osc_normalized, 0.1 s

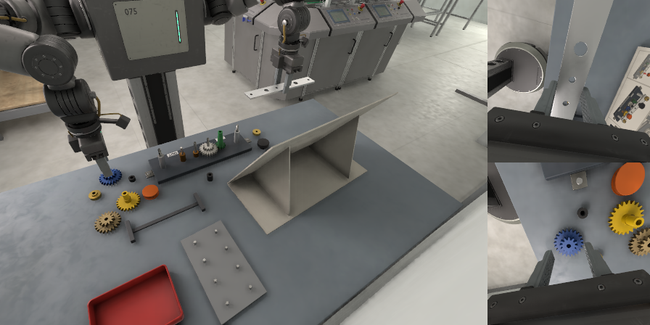R 439 -278 903, 0 0 -100, 100 0 0, 52. L 427 327 998, 0 0 -100, 100 0 0, 39. Base. Camera 1010 -214 1401, -57 40 -71, 52 85 6

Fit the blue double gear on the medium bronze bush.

[-0.006, -0.006, -0.050, 0.000, 0.000, 0.000, 0.13, 0.000, 0.000, 0.000, 0.000, 0.000, 0.000, 0.48, 0.000, 0.000, 0.000]
